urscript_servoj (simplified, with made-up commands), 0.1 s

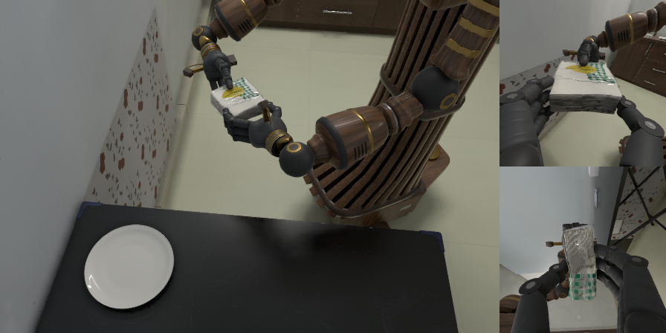R joints 24 3 38 93 -91 62, 541 -38 891, 3 100 0, 0 0 -100, 34, tips 0 -27 146, 23 25 147, 0 25 147, -23 24 147. L joints 11 5 71 80 -83 -6, 528 59 902, 11 -95 -28, -99 -12 0, 94, tips 0 58 144, 23 -51 147, 0 -53 146, -23 -46 147. Torso joints 881. Camera 808 750 1713, -22 -53 -82, -93 37 1
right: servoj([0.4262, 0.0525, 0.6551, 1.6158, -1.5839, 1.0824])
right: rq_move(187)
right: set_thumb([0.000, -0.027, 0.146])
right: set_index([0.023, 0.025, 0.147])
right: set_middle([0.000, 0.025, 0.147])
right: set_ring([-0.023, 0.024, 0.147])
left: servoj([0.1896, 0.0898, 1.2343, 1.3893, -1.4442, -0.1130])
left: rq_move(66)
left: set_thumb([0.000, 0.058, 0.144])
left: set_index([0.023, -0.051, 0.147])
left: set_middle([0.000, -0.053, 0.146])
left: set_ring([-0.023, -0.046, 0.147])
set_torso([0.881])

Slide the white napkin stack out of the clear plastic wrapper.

right: servoj([0.4277, 0.0562, 0.6518, 1.6167, -1.5860, 1.0809])
right: rq_move(217)
right: set_thumb([0.000, -0.023, 0.144])
right: set_index([0.023, 0.023, 0.146])
right: set_middle([0.000, 0.021, 0.147])
right: set_ring([-0.023, 0.022, 0.146])
left: servoj([0.1888, 0.0934, 1.2359, 1.3918, -1.4453, -0.1128])
left: rq_move(97)
left: set_thumb([0.000, 0.052, 0.145])
left: set_index([0.023, -0.047, 0.147])
left: set_middle([0.000, -0.047, 0.147])
